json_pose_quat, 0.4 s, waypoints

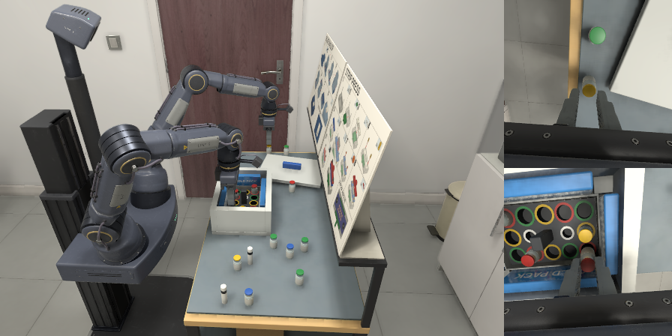R 421 -63 107, 0 0 -100, 1 -100 0, 19. L 529 411 79, 0 0 -100, 1 -100 0, 24. Base. Camera 559 -954 774, -7 85 -52, 100 7 -2
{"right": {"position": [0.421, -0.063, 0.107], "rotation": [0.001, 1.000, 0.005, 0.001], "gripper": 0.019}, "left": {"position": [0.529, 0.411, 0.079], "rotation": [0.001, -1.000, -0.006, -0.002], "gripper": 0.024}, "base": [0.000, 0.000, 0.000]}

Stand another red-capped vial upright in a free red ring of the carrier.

{"right": {"position": [0.422, -0.063, 0.094], "rotation": [0.003, 1.000, 0.005, -0.003], "gripper": 0.000}, "left": {"position": [0.530, 0.410, 0.069], "gripper": 0.037}}
